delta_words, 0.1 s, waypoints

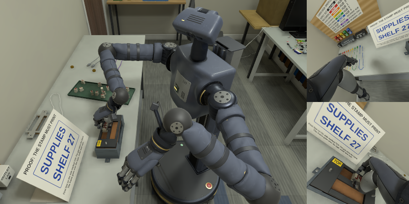R -246 771 655, 2 100 0, -100 2 2, 11, tips 15 29 124, 15 64 125, 7 45 63, -10 42 56, -22 42 51. L -42 576 314, 0 100 0, 91 0 41, 96, tips 15 12 123, 21 -106 124, 4 -106 125, -12 -107 122, -28 -104 102. Base. Camera 1690, 0 67 74, 100 0 0

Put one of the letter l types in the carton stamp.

R near 1 tipleft 1 open 1t500500500i500502500m500499505r500500503l501499501 L right 0 B500500500
